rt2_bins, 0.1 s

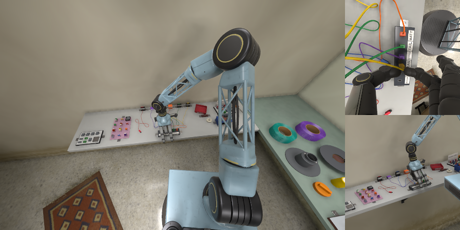R 505 283 53, -9 -12 -99, -98 -18 11, 5, tips 0 -15 158, 30 95 176, 0 13 161, -30 95 176. Camera 16 207 832, 64 4 -77, 6 -100 0

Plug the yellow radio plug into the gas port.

0 128 128 126 128 128 128 255 128 128 128 128 128 128 128 128 128 128 128 128
